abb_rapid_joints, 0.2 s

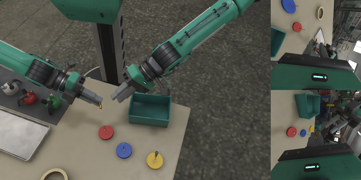R joints 94 19 -108 99 -64 10 49, 557 174 166, 8 89 -44, -19 45 87, 10. L joints -45 111 32 124 119 -16 60, 550 245 198, 48 -67 -57, 31 -48 82, 26. Torso joints 638. Camera 925 379 791, -57 -11 -81, -19 98 0
T_ROB_R: MoveAbsJ [93.8,18.5,-108.0,99.2,-63.6,9.9,49.3], vmax, fine, tool0;
T_ROB_R: g_MoveTo 9.9;
T_ROB_L: MoveAbsJ [-44.9,111.4,32.2,123.6,119.0,-16.1,60.3], vmax, fine, tool0;
T_ROB_L: g_MoveTo 26.0;
Set_torso [638.4];

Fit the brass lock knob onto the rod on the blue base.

T_ROB_R: MoveAbsJ [96.3,16.8,-111.3,98.6,-61.0,6.8,55.6], vmax, fine, tool0;
T_ROB_R: g_MoveTo 9.1;
T_ROB_L: MoveAbsJ [-30.9,112.1,22.0,127.8,96.4,-21.5,87.3], vmax, fine, tool0;
Set_torso [639.6];
